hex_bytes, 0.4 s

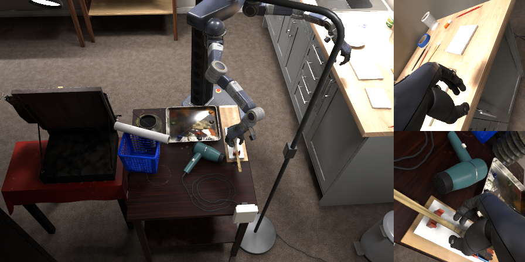R 240 1437 1016, 20 98 4, -98 20 -2, 28, tips 15 25 124, 24 68 125, 7 68 125, -10 41 63, -22 39 59. L 849 1266 1486, 3 100 -1, -81 3 59, 21, tips 15 -29 124, 23 -65 125, 6 -65 125, -10 -41 66, -21 -39 59. Base. Camera 1505, 2 79 61, 100 -2 0

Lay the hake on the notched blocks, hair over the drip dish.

7DF8525B6800800800B4E8008008008008008008008008008017F6814800800800800800800800800800C78800800800800800800800800800800800800800800800800800800
